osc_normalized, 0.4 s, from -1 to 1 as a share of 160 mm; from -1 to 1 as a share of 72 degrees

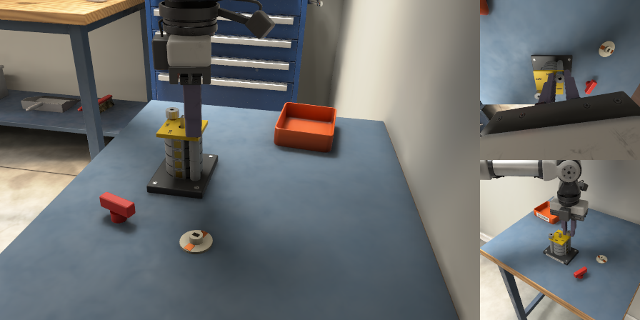R 695 -297 99, 1 0 -100, -18 -98 0, 17. Camera 627 -784 322, 23 84 -49, 97 -25 3

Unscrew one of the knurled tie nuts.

[0.000, 0.000, 0.000, -0.002, 0.001, 0.666, 1.00]
